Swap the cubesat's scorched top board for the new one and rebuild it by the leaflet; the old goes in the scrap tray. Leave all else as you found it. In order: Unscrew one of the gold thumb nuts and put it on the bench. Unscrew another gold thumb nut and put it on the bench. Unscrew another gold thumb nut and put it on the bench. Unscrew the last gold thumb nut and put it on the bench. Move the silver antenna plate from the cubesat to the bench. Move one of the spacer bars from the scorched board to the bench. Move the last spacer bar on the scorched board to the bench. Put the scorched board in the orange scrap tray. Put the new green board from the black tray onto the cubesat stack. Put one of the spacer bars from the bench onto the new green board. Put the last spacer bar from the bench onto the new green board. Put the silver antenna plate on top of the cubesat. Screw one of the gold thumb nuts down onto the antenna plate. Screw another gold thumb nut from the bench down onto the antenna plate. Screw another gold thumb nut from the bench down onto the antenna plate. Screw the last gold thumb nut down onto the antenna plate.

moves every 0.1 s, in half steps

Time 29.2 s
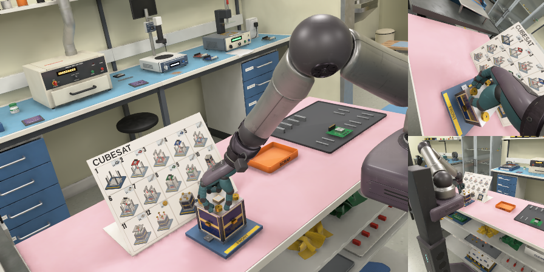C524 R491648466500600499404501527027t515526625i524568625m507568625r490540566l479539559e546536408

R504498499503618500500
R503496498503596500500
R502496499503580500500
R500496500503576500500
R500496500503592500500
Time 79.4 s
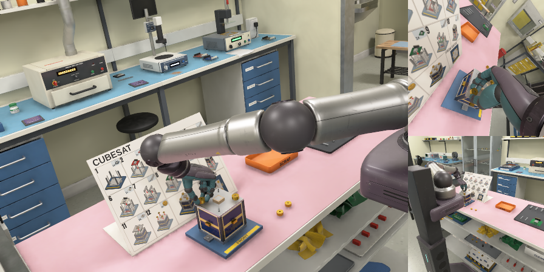C524 R479648479500600500577500563011t514533624i524559625m506559625r490543556l478542551e532572414

Re498476514
R504498499e497468520
Re496464525
Rt500513496i499496499m500492497e498464527
Rt500505499i500499500m500497499
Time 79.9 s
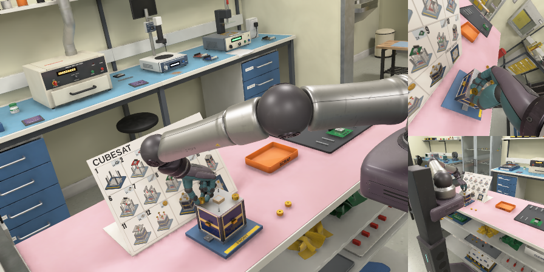C524 R479648479500600500577500563011t514532624i524559625m505559625r490543556l478542551e531566417

R504496499500504500500t500499500i500501500m500501500
R504498499500508500500t500497500i500503500m500503500
R502498499500516500500t500496500i500505500m500505500
R503498500500528500500t500494500i500508500m500508500r500498503l500500502
R501498502500546500500t501496500m501506500r500498506l501498505
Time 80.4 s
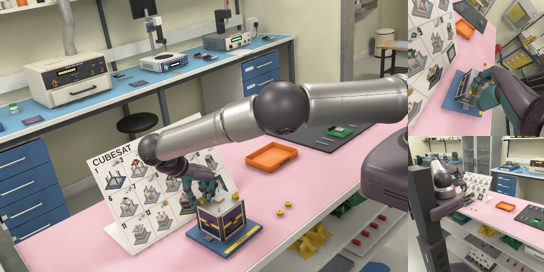C524 R479648479500600500584499554024t514527624i524565625m505566625r490542557l478542552e531565421

R503500500498580501500i499504500r500500505l500499503
R503500500498612501500r500500503l501498505
R504500502498634501500r500500502l500500503
R507498502500644500500r500500502l501500502
R507496502499646498500r500500502l500500502
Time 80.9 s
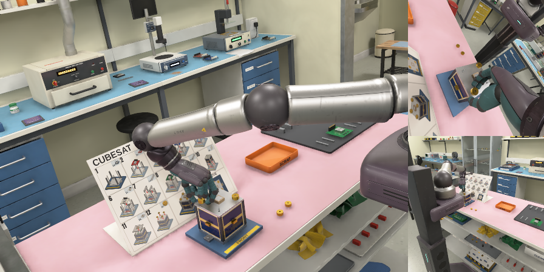C524 R479649479500600501596500471027t515525624i523568625m506568625r490541563l478540557e528573444

R506496501497648500500r500500502
R504496499497648502500r500500502
R504496499498648501500l501500501
R504496499498648501500r500499501
R504496499498648501500l501499501
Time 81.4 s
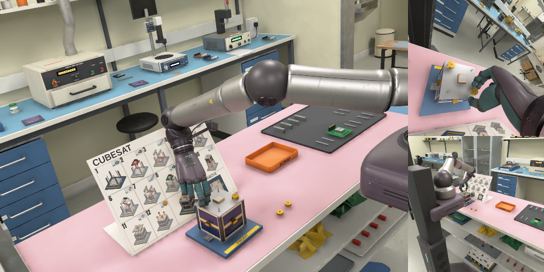C524 R479648479501600500518500402027t515525624i523568625m506568625r490541565l479540559e530562453

R504496499498648501500r500499501
R504496499501648502500
R504498499501646502500
R504498499501646502500
R507498500501646502500
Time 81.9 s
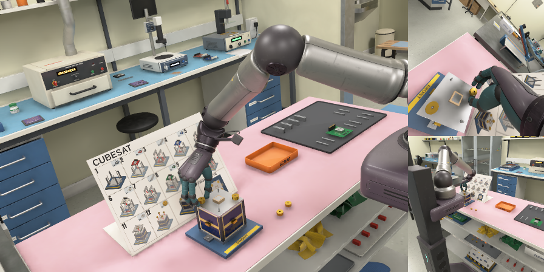C524 R479648479500600499421500439027t515525624i523568625m506568625r490540566l479539560e535543443

R507498500500648500500
R507498500502648499500e534454399
R506498498502644499500
R506498498503624500500
R506498498503602500500
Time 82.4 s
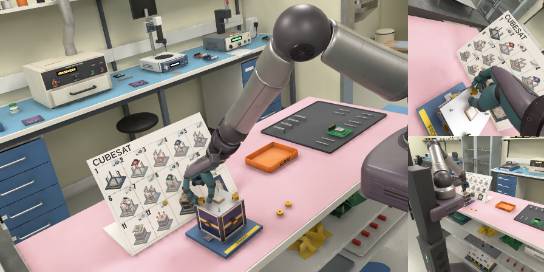C524 R480648478500600499407500536027t515526624i523568625m506568625r490540566l479539560e542533425

R506500501503584500500
R500498500503574500500
R498494501503572500500e515462586
R499494498503572500500
R502496496502572499500
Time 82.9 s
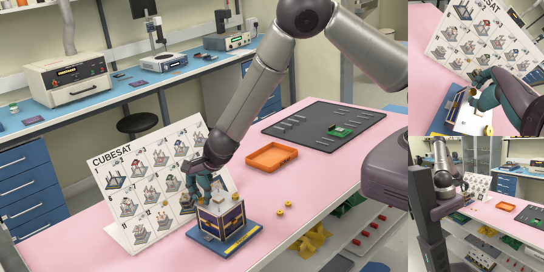C524 R479648479499600500442500581027t515525624i523568625m506568625r490540566l479539560e546525435

R504498495500574497500
R503498498499594498500e477532512
R501500502500618500500
R503500500500636500500
R503500498499644498500e447590520
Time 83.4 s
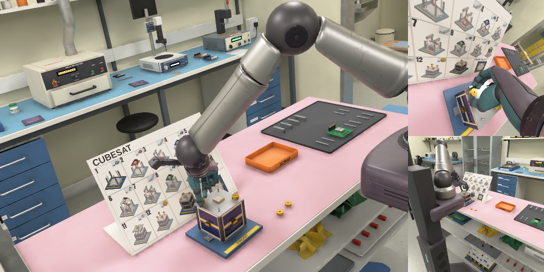C524 R479648479499600500518500598027t515525624i523568625m506568625r490540566l479539560e541533437

R503498498499646498500
R502498499499646498500
R501500502499646498500
R501500502499640498500
R504498502499602498500
